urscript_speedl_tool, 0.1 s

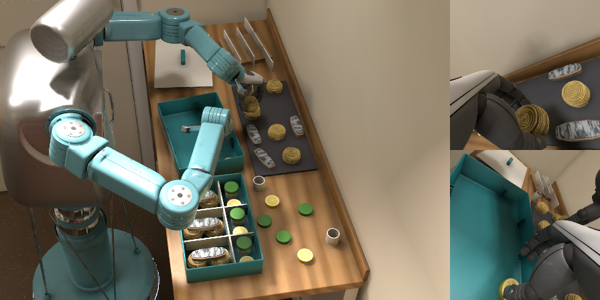R -9 1306 1304, 1 100 0, 23 0 97, 52, tips 15 13 124, 21 80 125, 4 81 125. L 83 1268 1448, 0 100 0, -72 0 -69, 48, tips 15 -14 125, 21 -77 126, 4 -77 126. Base. Camera 1386, 0 71 70, 100 0 0

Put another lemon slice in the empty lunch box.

speedl(in_tool([-0.096, -0.067, -0.096, 0.00, -0.01, 0.09]), a=5) # right
rq_move(113) # right
set_thumb([0.000, 0.000, 0.000]) # right
set_index([0.000, 0.000, 0.000]) # right
set_middle([0.000, 0.000, 0.000]) # right
speedl(in_tool([-0.020, 0.050, -0.010, 0.00, 0.00, 0.09]), a=5) # left
rq_move(168) # left
set_thumb([0.000, 0.000, 0.000]) # left
set_index([0.000, 0.000, 0.000]) # left
set_middle([0.000, 0.000, 0.000]) # left
set_base([0.000, 0.000, 0.00])
